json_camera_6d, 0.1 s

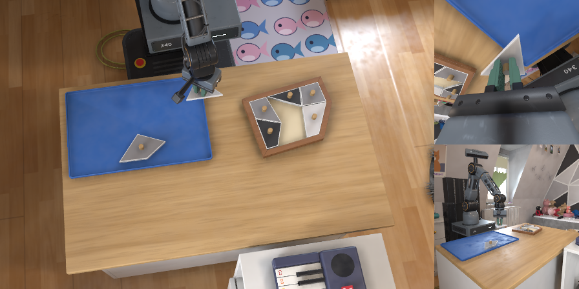R -43 -163 1499, -2 36 93, -88 -44 16, 13. Camera 1420, 1 -37 -93
{"arm": {"position": [-0.043, -0.163, 1.499], "rotation": [-0.466, 0.823, -0.325, -0.884, -0.440, 0.156], "gripper": 0.013}}

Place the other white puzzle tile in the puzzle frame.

{"arm": {"position": [-0.020, -0.160, 1.496], "rotation": [-0.221, 0.909, -0.353, -0.975, -0.210, 0.070], "gripper": 0.000}}
